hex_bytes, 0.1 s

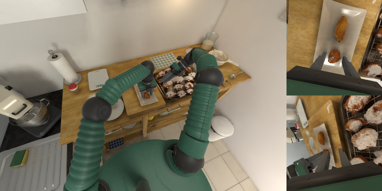R 148 583 511, -67 71 -22, 67 71 23, 31. L 25 629 421, 2 100 4, 95 -3 32, 55. Base. Camera 1610, 0 83 55, 100 0 0

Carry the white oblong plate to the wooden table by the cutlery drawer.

800800800800800800B8D81A7DA7577C28077FDB94800800800
